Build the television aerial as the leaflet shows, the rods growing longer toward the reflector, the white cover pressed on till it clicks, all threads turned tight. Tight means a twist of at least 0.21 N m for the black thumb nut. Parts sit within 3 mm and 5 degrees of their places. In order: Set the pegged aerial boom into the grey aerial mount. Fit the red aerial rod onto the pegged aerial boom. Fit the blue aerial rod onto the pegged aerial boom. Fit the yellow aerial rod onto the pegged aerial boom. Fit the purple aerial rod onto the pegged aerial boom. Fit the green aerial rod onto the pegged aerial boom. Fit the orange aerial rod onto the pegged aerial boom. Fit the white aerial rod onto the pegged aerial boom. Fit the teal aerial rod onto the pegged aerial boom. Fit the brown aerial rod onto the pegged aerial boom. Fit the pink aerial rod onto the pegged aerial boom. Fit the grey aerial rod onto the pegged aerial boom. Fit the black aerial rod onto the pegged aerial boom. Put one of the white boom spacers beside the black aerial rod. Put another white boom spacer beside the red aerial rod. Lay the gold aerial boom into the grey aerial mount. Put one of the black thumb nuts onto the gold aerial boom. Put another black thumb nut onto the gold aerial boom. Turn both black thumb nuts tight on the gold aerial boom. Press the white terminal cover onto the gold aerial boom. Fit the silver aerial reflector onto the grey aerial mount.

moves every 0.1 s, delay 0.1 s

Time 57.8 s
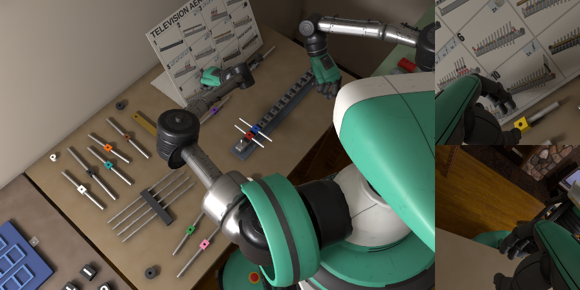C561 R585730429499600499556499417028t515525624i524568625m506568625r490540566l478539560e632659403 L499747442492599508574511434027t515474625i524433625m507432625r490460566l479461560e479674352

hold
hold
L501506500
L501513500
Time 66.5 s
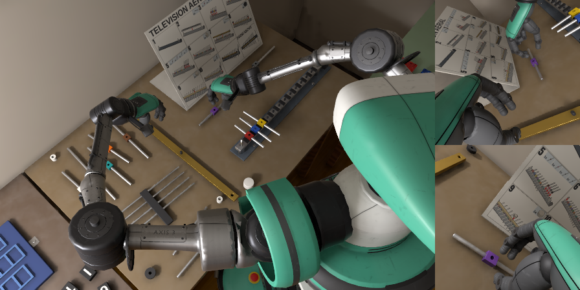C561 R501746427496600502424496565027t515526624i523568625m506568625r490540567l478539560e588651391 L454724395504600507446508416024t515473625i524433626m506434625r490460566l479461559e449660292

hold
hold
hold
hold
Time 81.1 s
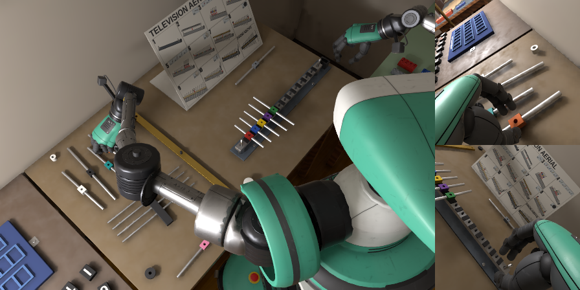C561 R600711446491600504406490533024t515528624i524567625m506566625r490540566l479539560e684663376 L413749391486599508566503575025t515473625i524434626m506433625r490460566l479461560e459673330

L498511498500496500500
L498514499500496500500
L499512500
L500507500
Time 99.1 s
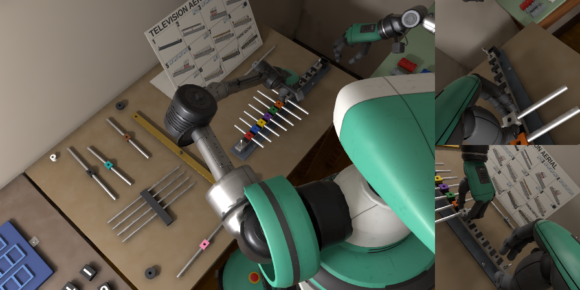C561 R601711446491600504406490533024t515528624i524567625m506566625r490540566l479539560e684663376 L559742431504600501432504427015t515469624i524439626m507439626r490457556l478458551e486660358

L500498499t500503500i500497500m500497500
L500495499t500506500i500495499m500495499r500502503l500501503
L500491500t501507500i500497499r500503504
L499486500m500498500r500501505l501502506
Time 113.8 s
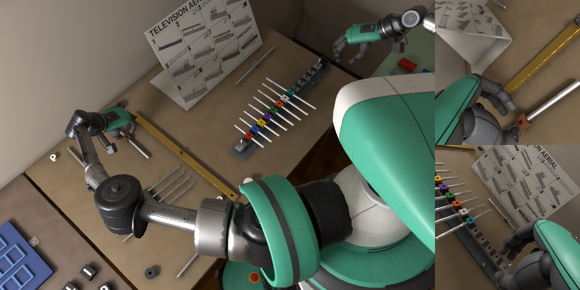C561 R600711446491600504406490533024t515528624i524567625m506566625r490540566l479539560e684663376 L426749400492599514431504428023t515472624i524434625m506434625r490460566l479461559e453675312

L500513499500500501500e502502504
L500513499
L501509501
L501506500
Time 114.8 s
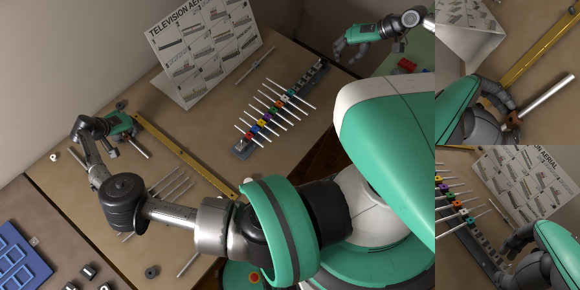C561 R600711446491600504406490533024t515528624i524567625m506566625r490540566l479539560e684663376 L426755400491599514431504428025t515473624i524433625m506433625r490460566l479461559e454677314

Lt500495500i500505500m500505500
Lt501495499i499500500m500500499
Lt501488497i499502499m500502498r500500498l500499499
Lt502483494i498506497m500506496r500500497l501500497
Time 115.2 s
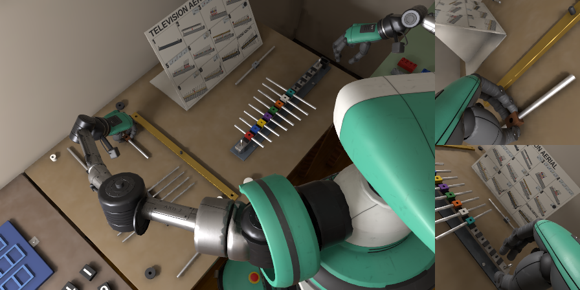C561 R600711446491600504406490533024t515528624i524567625m506566625r490540566l479539560e684663376 L426755400491599514431504428015t515470625i524440626m506440626r490460566l479461559e454677314

Lt502483494i499508497m500508496
L501495500i499510497m500510497r500500497l501499497
L504485501r500500497l501500498
L509471502l500500498
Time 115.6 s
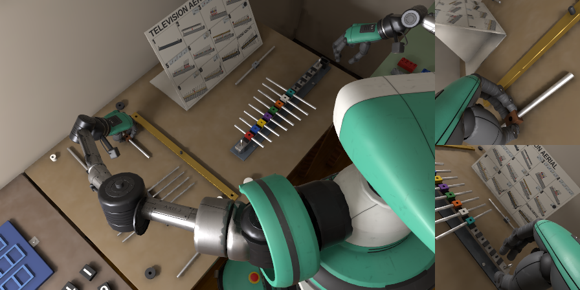C561 R600711446491600504406490533024t515528624i524567625m506566625r490540566l479539560e684663376 L426755400491599514431504428013t515467624i524439625m506439625r490460563l479461557e453677314

L516459503t501483495i498508497m499509496r500500497l500500498
L527456504
L542462505r500499497l500499498
L555475506500500499500e496485482
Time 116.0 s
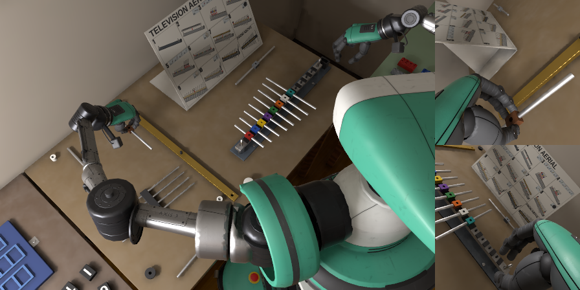C561 R600711446491600504406490533024t515528624i524567625m506566625r490540566l479539560e684663376 L433740402491599514431504428013t515468624i524440625m506440625r490460559l479460554e451670307

L562488505e497489489
L565497505500499499500r499499498l500499499
L566499504
L565499505
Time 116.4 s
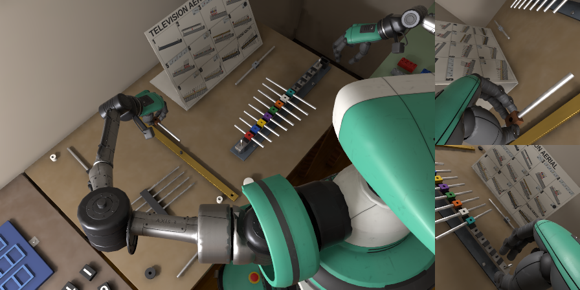C561 R600711446491600504406490533024t515528624i524567625m506566625r490540566l479539560e684664376 L453734403491599514431504428013t515468624i524440625m506441625r490459558l479460552e449665301

L565500506r500498499l500499499
L565500509500499500500e503495520
L565500512e505492527
L564499515e508492534
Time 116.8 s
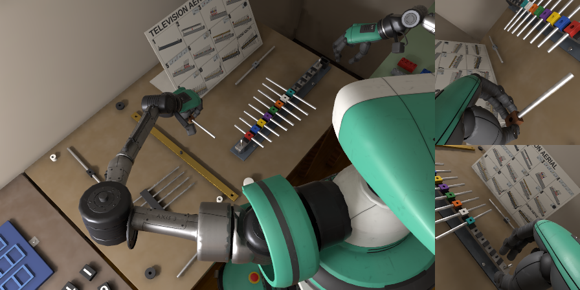C561 R600711446491600504406490533024t515528624i524567625m506566625r490540566l479539560e684664376 L483733407491599514432504427013t515468624i524440625m506441625r490457556l478458551e450664306

L564500516e512495541
L563499520500499500500
L561500522
L560499525
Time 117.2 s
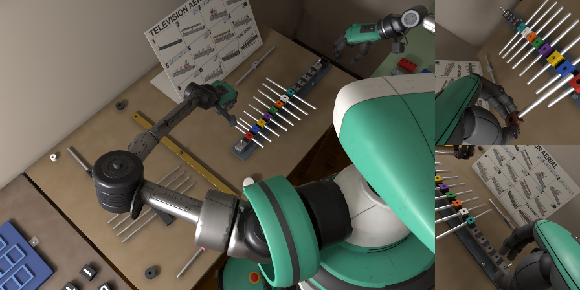C561 R600711446491600504406490533024t515528624i524567625m506566625r490540566l479539560e684663376 L509734413491599514432504427013t515468624i524440625m506441625r490457556l478458551e454662322

L559500527500499499500e530501548
L559499530
L558499531501499500500
L558500531
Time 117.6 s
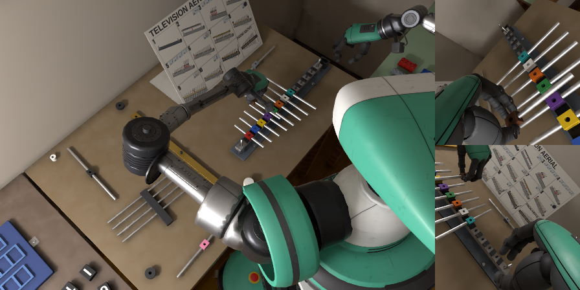C561 R600711446491600504406490533024t515528624i524567625m506566625r490540566l479539560e684663376 L533733424491599513433504426013t515468624i524440625m506441625r490457556l478458551e466662341

L557500531501499500500e547505538
L554502530e549505533
L549507526e547508527
L539512519
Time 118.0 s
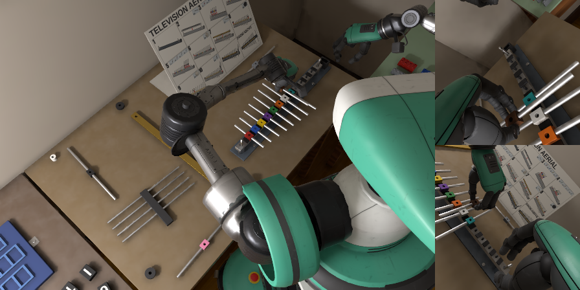C561 R600711446491600504406490533024t515528624i524567625m506566625r490540566l479539560e684663376 L556734437491599513433504425013t515468624i524440625m506441625r490457556l478458551e485664357

L527513512
L514509506
L505505502
hold
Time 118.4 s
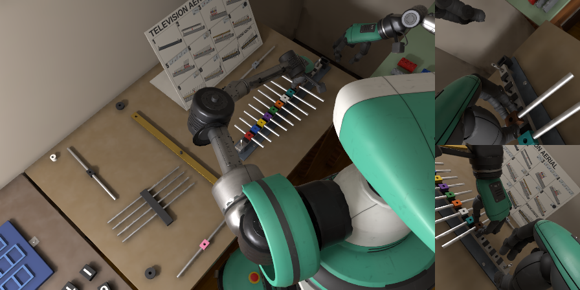C561 R601711446491600504406490533024t515528624i524567625m506566625r490540566l479539560e684663376 L569739443491599513434504425013t515468624i524440625m506441625r490457556l478458551e497669363

hold
hold
hold
L499503501500501501500
L498506501
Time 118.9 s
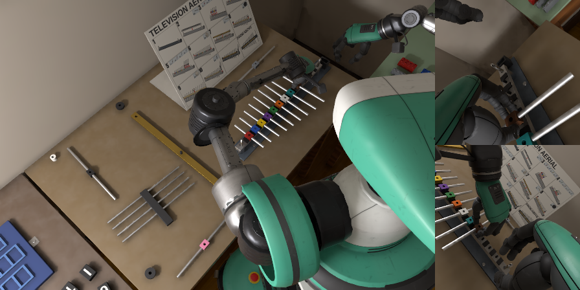C561 R600711446491600504406490533024t515528624i524567625m506566625r490540566l479539560e684663376 L569739443491599514434504425013t515468624i524440625m506441625r490457556l478458551e497669363

L499508501500501501500
L500507500
L500505500
L499502500
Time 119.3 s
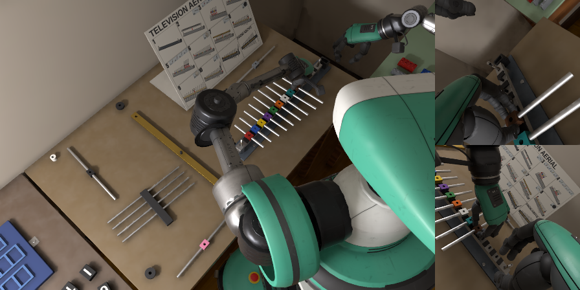C561 R601711446491600504406490533024t515528624i524567625m506566625r490540566l479539560e684663376 L569742443490599514433503426013t515468624i524440625m506441625r490457556l478458551e498671363

L499502500i499506498
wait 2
Lt500491497i500503499m500504498
L499503500t500501500i500501500m500501500
Li500499500m500499500
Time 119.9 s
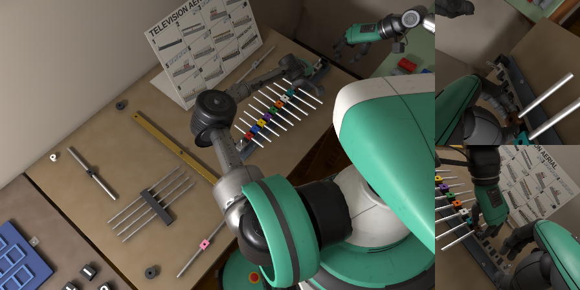C561 R600711446491600504406490533024t515528624i524567625m506566625r490540566l479539560e684663376 L569742443490599514433504426013t515468624i524440625m506440625r490457556l478458551e498671363

Lt500501500i500498500m500498500
L499501500t500502500i500497500m500498500
L499499500t500503500i500496500m500497500
L499495500t500505500i500495500m500497500
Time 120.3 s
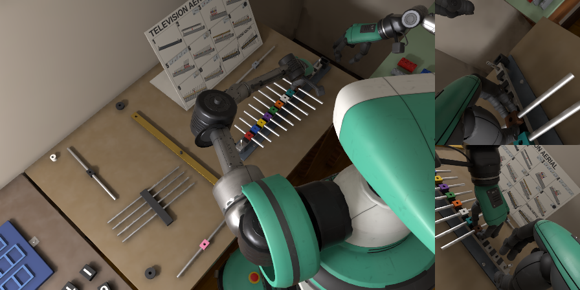C561 R601711446491600504406490533024t515528624i524567625m506566625r490540566l479539560e684663376 L569742443490599514433504426016t515470624i524439625m506438626r490457556l478458551e498671363

L499491500t500506500
L500486500t500506500i500499500
L499484498t500506500
L496483492t500500501m500498499r500502502l500501502e490486497
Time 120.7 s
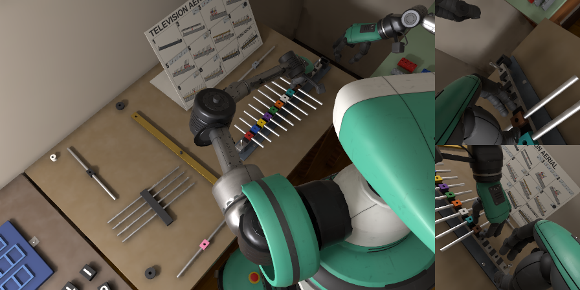C561 R600711446491600504406490533024t515528624i524567625m506566625r490540566l479539560e684663376 L568740443490599514433503426023t515473624i524434625m507435626r490457556l478458551e498669363

L490485483t500498500r500501504l500501503
L482487470t500497501i500499501m500499500r500502507l501502506
L475492458499501500500t500498500l500501503
L469498449499506500500r500500504
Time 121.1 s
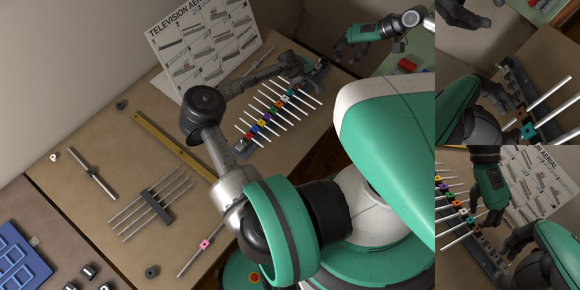C561 R601711446491600504406490533024t515528624i524567625m506566625r490540566l479539560e684663376 L565733437490598514433504426025t515474624i524434625m507433625r490458560l478459554e490664360

L466504444498512499500r500500502l500500502e452493465
L465507442497518499500t500499500r500500502
L465507442497521499500
L465507442497524499500r500500502l500500501
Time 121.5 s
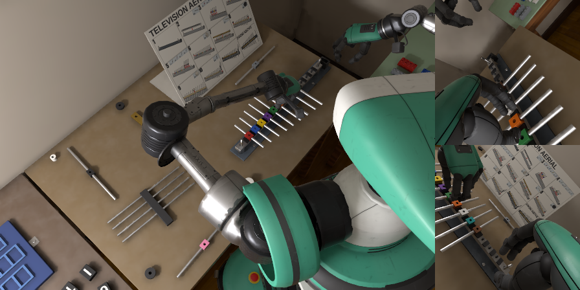C561 R600711446491600504406490533024t515528624i524567625m506566625r490540566l479539560e684663376 L552733415493599515423504437025t515473625i524434626m507434625r490459564l478460557e471661346

L465507442496526498500r500501501l500500501
L465506442495528498500r500501501
L466507442495529499500
L466506443496530499500
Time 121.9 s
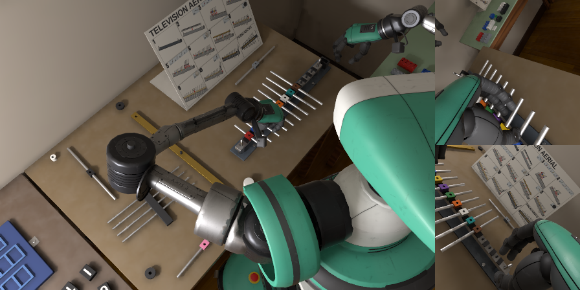C561 R600711446491600504406490533024t515528624i524567625m506566625r490540566l479539560e684663376 L538736392499599513406503466024t515473625i524434626m507434625r490460566l478460558e457662326

L466507443496530499500l501501501
L465507443496530500500e490502460
L465507443495529500500
L466506443495529501500
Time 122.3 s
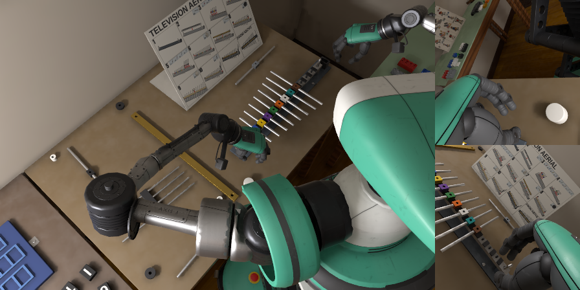C561 R600711446491600504406490533024t515528624i524567625m506566625r490540566l479539560e684663376 L524739369503600508400502506024t515473625i524434626m507434625r490460566l479461559e450665307

L466507443496528501500
L466507442496526501500
L465507442496524501500
L465507442497522502500
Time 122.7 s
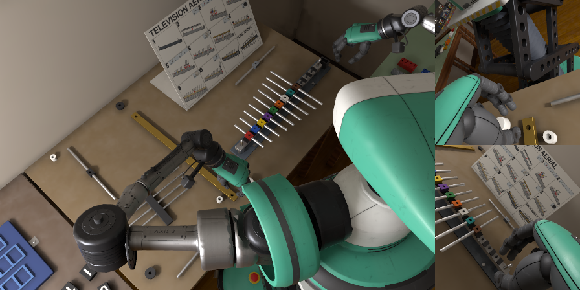C561 R600711446491600504406490533024t515528624i524567625m506566625r490540566l479539560e684663376 L511742346504600503410502543024t515473625i524434626m507434625r490460566l479461559e449666291

L466507443498518502500
L469510448498511501500
L473512454
L480513466
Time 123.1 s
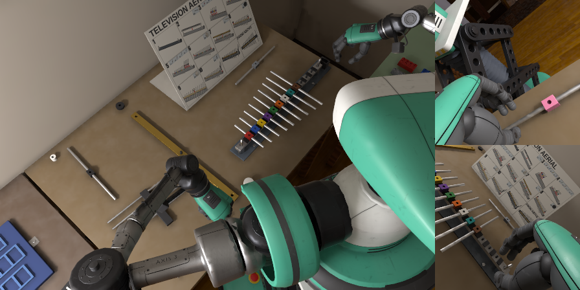C561 R600711446491600504406490533024t515528624i524567625m506566625r490540566l479539560e684663376 L497745323502600501422501563024t515473625i524434626m507434625r490460566l479461559e453665270

L487512477e508499480
L493508489e504502491
hold
hold
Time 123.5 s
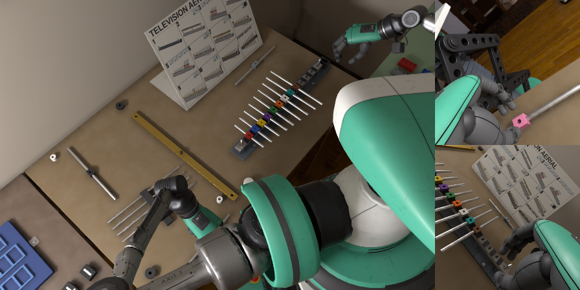C561 R600711446491600504406490533024t515528624i524567625m506566625r490540566l479539560e684663376 L492749313502600500423502564024t515473625i524434626m507434625r490460566l479461559e457665260

hold
L499506499t500502500i500499500m500498500
L499512499
L499515499499500500500m500499500
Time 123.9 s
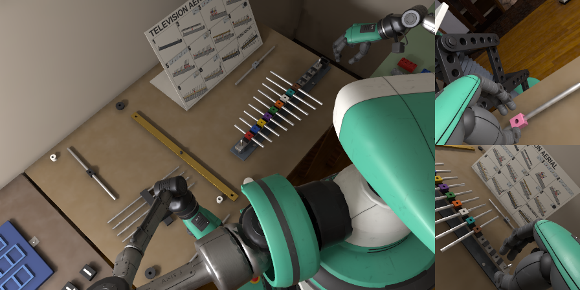C561 R600711446491600504406490533024t515528624i524567625m506566625r490540566l479539560e684663376 L491751312502600499423502564025t515473625i524433626m507433625r490460566l479461559e457665261

L500512500
L500507500
L500502500
hold
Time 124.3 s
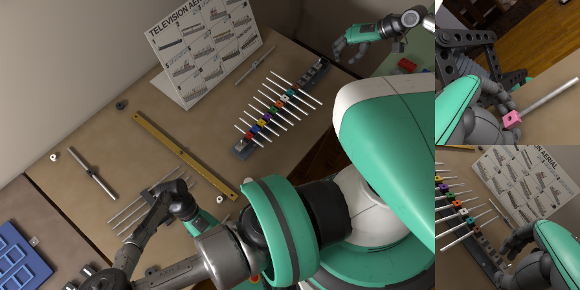C561 R600711446491600504406490533024t515528624i524567625m506566625r490540566l479539560e684663376 L491755312502600498423502564027t515474625i524433626m507432625r490460566l479461559e456665264

hold
L500500500t500494500i500507500m500506500
Lm500510500
Lt500494500i500507500m500506500
L500500500t500495500i500505500m500505500
